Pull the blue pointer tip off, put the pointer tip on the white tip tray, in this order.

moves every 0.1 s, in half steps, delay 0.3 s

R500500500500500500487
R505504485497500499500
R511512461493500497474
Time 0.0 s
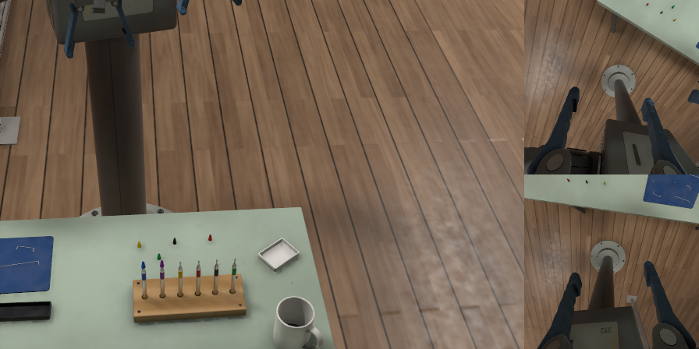C543 R431745609500600500409500459124e356699577 L490733642500600500409500459124e562694677

R523522426486500492500
R533532392479498489470
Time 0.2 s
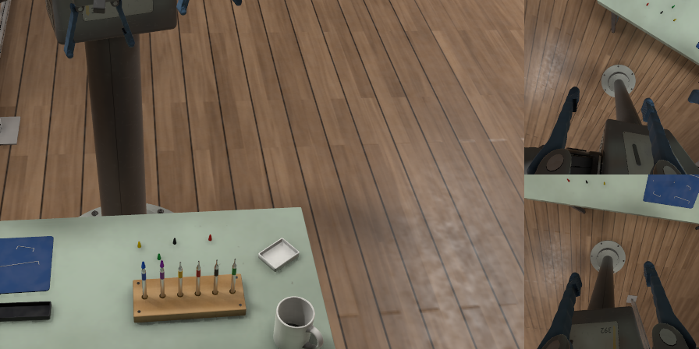C543 R431745608500600500409500459124e356699577 L490733642500600500409500459124e562694677

R540536369476498487500
R545540357474498488487
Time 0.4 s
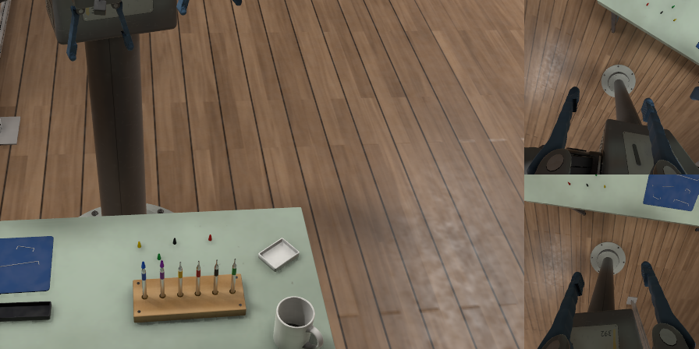C543 R432746604501600497409500459098e355699577 L490733642500600500409500459124e562694677

R545542352473498486500
R544544351471498487487e497534490
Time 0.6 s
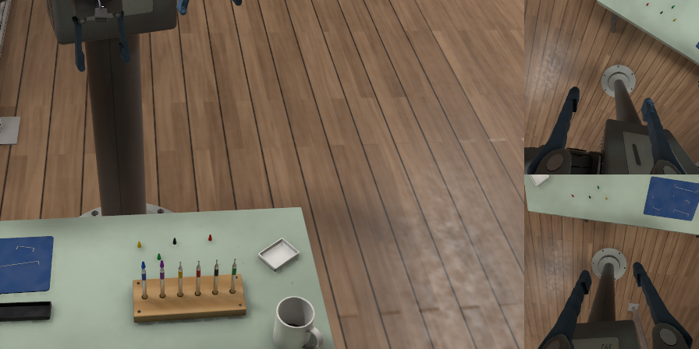C543 R434748597504600493409501458085e354699577 L490733642500600500409500459124e562694677

R544544351470498485500e500540488
R545544352468498486487e503544486
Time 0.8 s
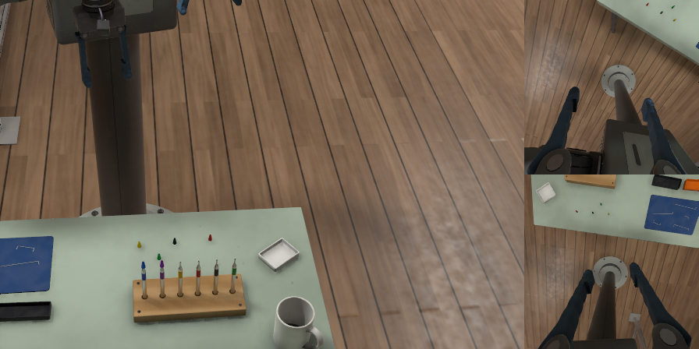C543 R438751586507599487409501458072e353701577 L490733642500600500409500459124e562694677

R545546352468498486500
R545548352470498485487
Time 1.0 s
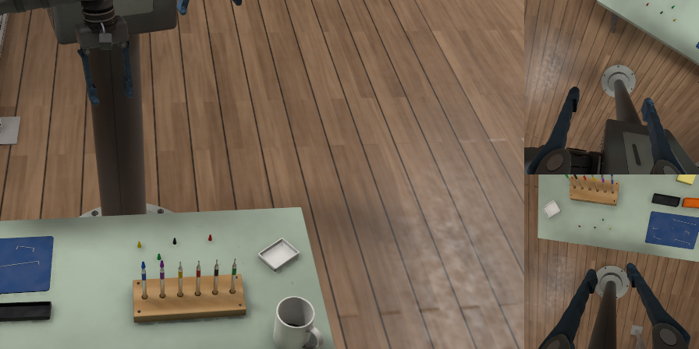C543 R442755575511597480410501457060e353703576 L490733642500600500409500459124e562694677

R545548352470498485500
R546550354471500487487
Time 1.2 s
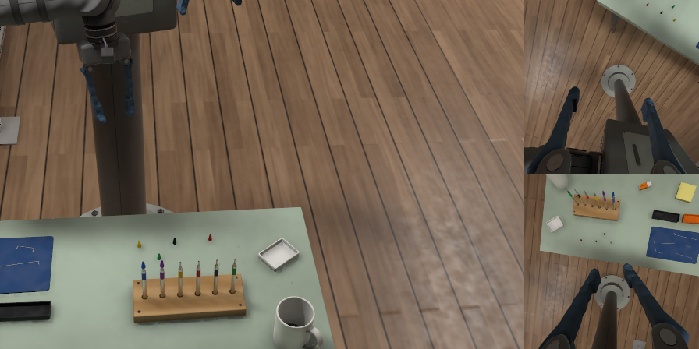C543 R445758563514595473410501457047e353706575 L490733642500600500409500459124e562694677

R544552355471498487500
R545554357470498485500
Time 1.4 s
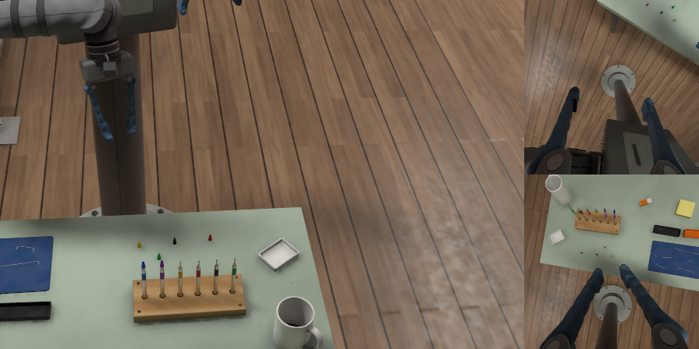C543 R449762552518592466410501456034e354710574 L490733642500600500409500459124e562694677

R543558358468498486500e523572488
R543562361468498486500
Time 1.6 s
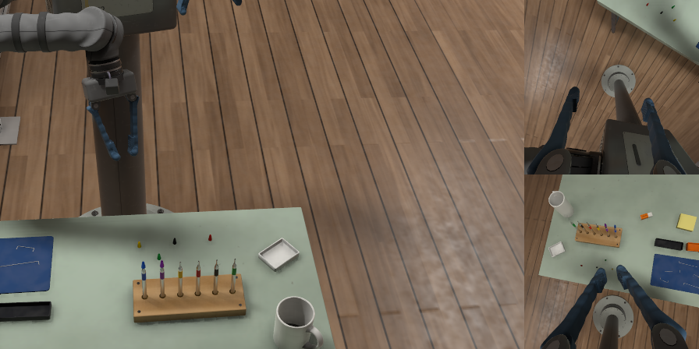C543 R452766540521589459410501456021e355714573 L490733642500600500409500459124e562694677

R543570365468500486500
R540578369470498485500
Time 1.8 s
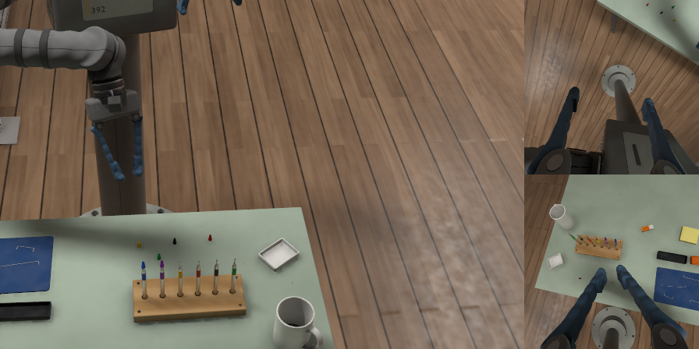C543 R456770529524585453411501455021e357718572 L490733642500600500409500459124e562694677

R535582386473498486500
R527582409477498488500
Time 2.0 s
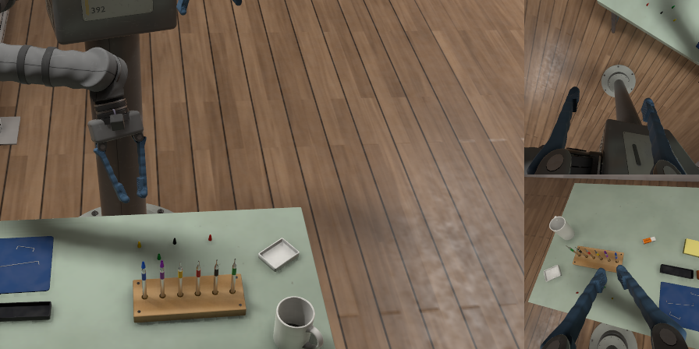C543 R460776516528579445411500455021e361726571 L490733642500600500409500459124e562694677

R520572439
R513560464490500494500
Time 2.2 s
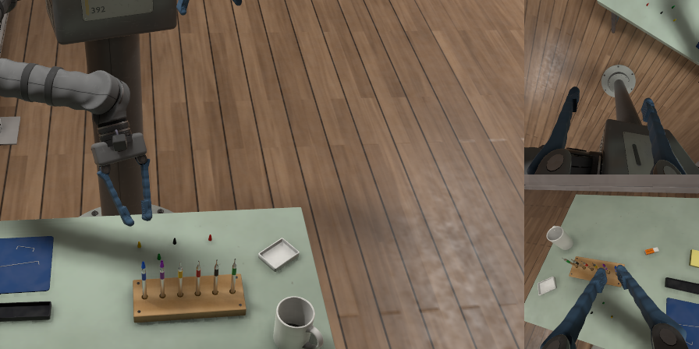C543 R463781508530575441411500455021e363729571 L490733642500600500409500459124e562694677

R508542481
hold
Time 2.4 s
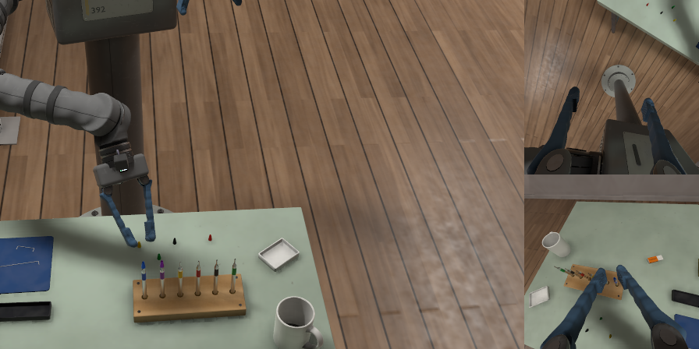C543 R465789500533570437411500454021e366738571 L490733642500600500409500459124e562694677

hold
hold
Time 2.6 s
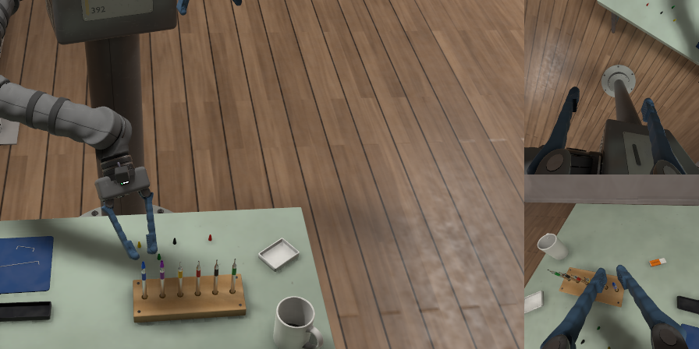C543 R466792498533569436411500454021e367739571 L490733642500600500409500459124e562694677

hold
R501502502
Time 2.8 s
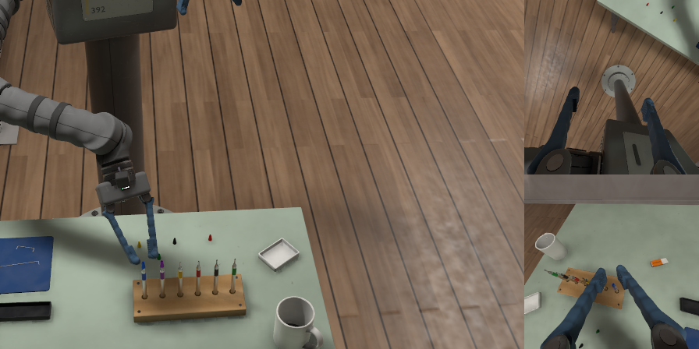C543 R466794498534568435411500454021e367741571 L490733642500600500409500459124e562694677

R499516505
R497530511
R496540512
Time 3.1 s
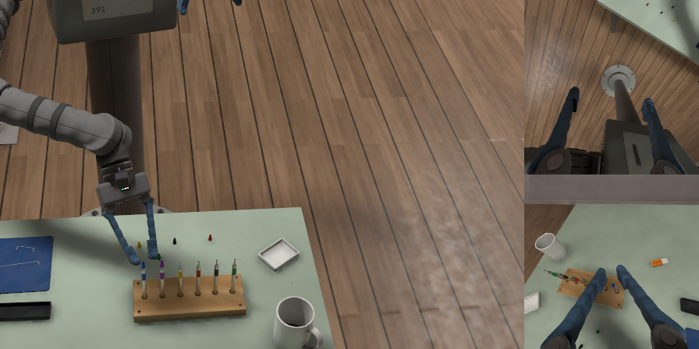C543 R466794498534568435411500454021e367742571 L490733642500600500409500459124e562694677

R496540509
R499534505
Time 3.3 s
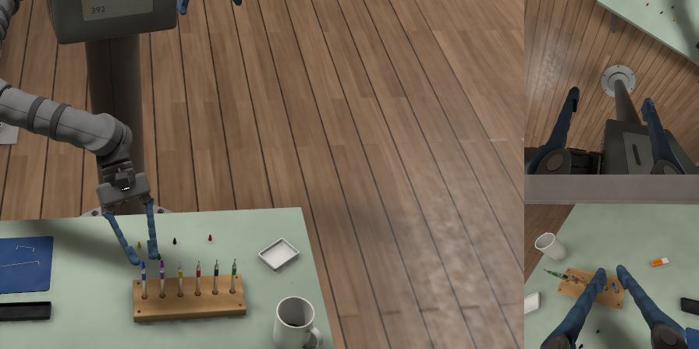C543 R466795498534568435411500454021e367742571 L490733642500600500409500459124e562694677

R499526503
R500516500
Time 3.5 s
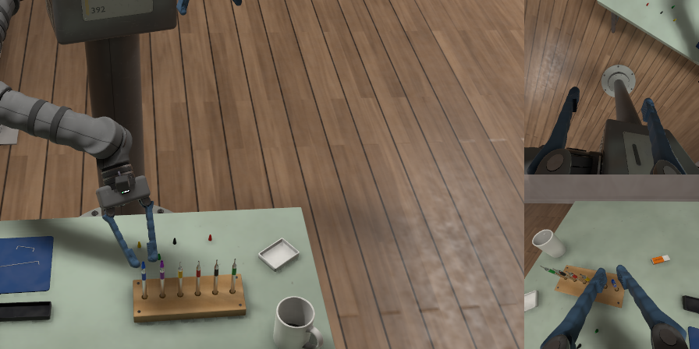C543 R466798499534568435411500454021e367743571 L490733642500600500409500459124e562694677

hold
hold
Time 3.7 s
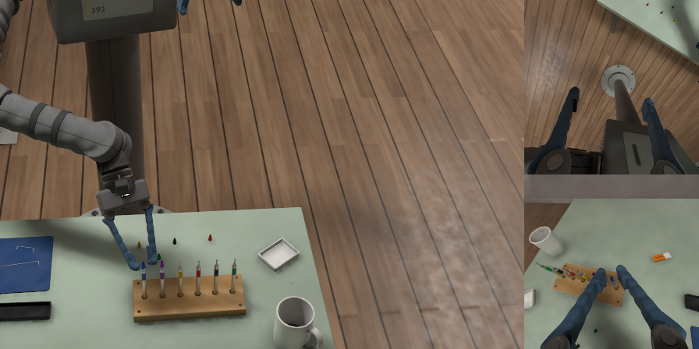C543 R465801499534568435411500454021e366745572 L490733642500600500409500459124e562694677

R500502500
R500502500500500500479
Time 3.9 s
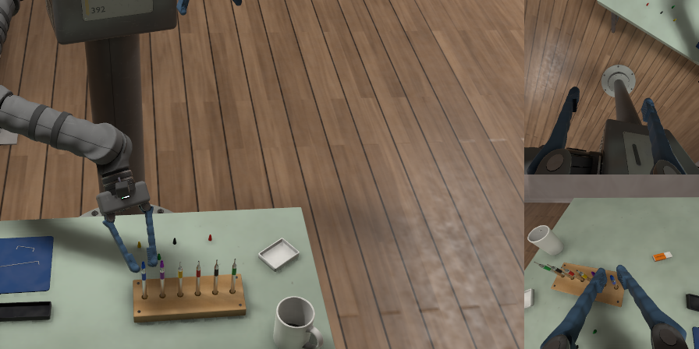C543 R465802499534568435411500454021e366746572 L490733642500600500409500459124e562694677

hold
hold
hold
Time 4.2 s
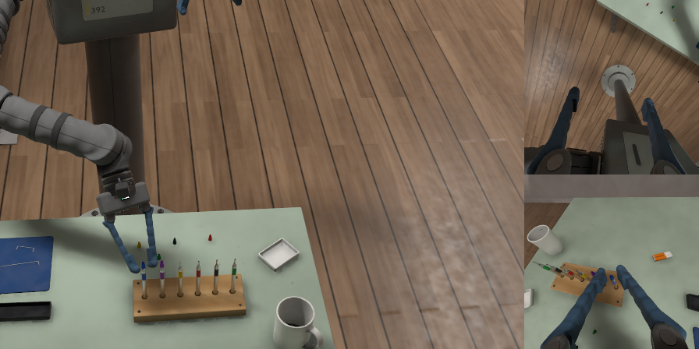C543 R465803499534568435411500454021e366746572 L490733642500600500409500459124e562694677

hold
hold
R500498500500500500500
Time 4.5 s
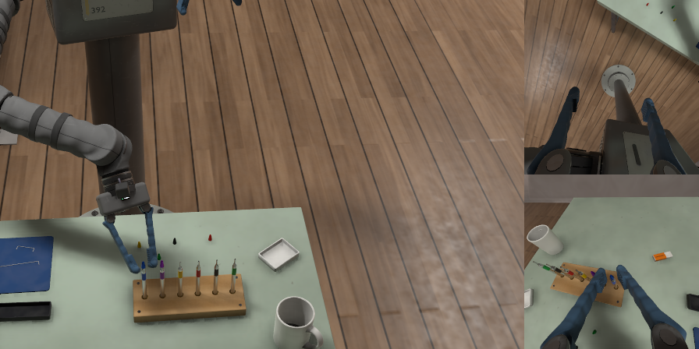C543 R465803499534568435411500454021e366746572 L490733642500600500409500459124e562694677

R500492500
R500484500
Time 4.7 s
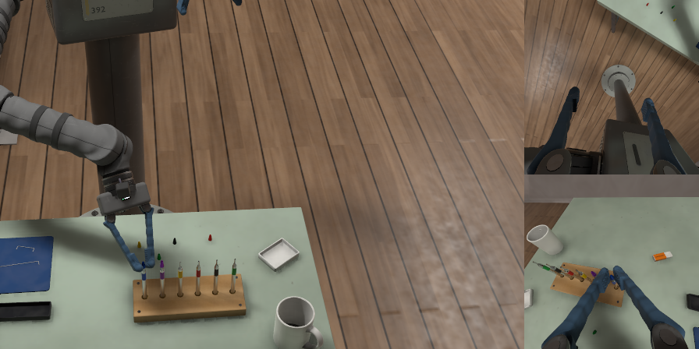C543 R466803499533568435411500454008e367746572 L490733642500600500409500459124e562694677

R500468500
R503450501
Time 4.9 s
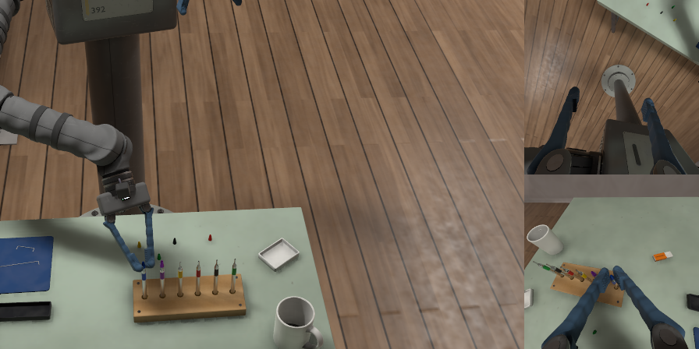C543 R466803499534568435411500454008e367746572 L490733642500600500409500459124e562694677

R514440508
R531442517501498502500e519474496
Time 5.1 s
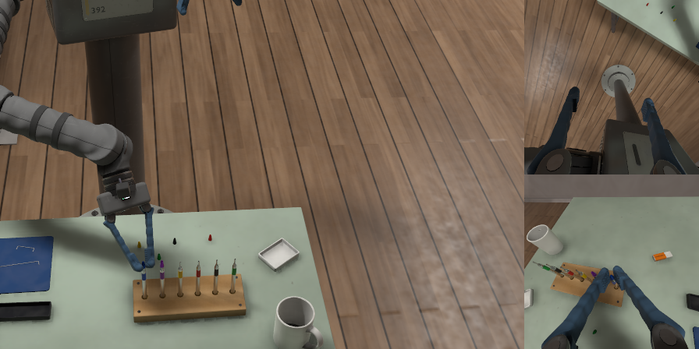C543 R466802499533568435411500454008e367746572 L490733642500600500409500459124e562694677

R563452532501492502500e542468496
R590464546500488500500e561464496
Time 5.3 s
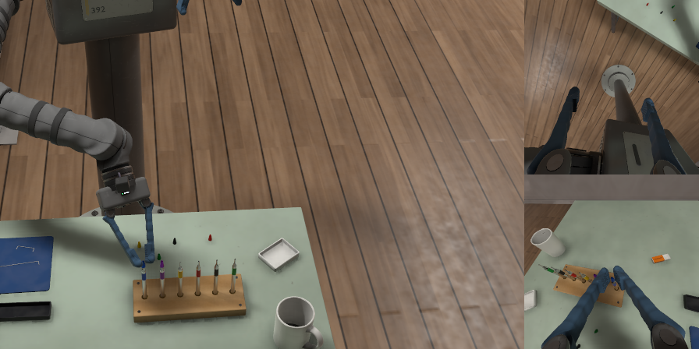C543 R466798499534568435411500454009e366744571 L490733642500600500409500459124e562694677

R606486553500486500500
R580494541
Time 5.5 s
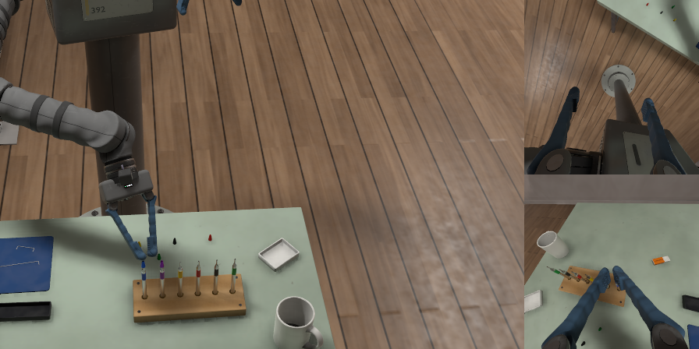C543 R468793501534568435411500454000e367741571 L490733642500600500409500459124e562694677

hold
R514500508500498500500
